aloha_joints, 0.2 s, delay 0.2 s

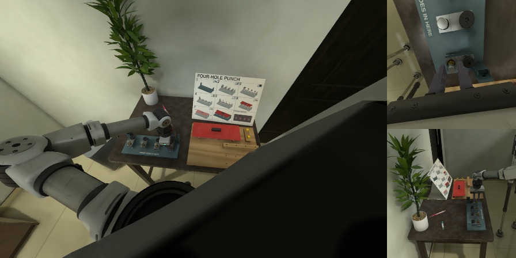R joints -46 97 110 125 96 69 42, 616 -87 73, 1 0 -100, 86 -50 0, 24. Torso joints 664. Camera 235 -35 697, 53 -28 -80, -47 -88 0
[-0.802, 1.695, 1.923, 2.175, 1.675, 1.210, 0.727, 0.22, 0.664]

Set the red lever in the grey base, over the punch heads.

[-0.804, 1.711, 1.898, 2.184, 1.650, 1.221, 0.722, 0.27, 0.664]
